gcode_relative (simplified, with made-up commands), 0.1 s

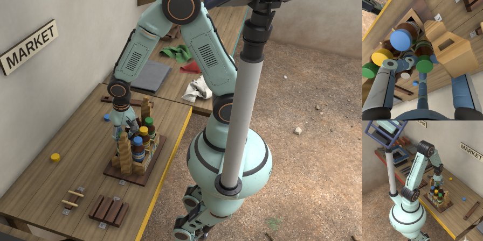R 356 83 180, 1 -1 -100, 93 36 0, 27, tips 0 -18 146, 21 13 146, -18 11 145. Base. Camera -21 805 1041, 15 -71 -69, -96 -28 8

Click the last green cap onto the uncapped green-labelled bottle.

G91 G1 X0.0 Y0.0 Z0.0 A0.0 B0.0 C0.0 S11.7
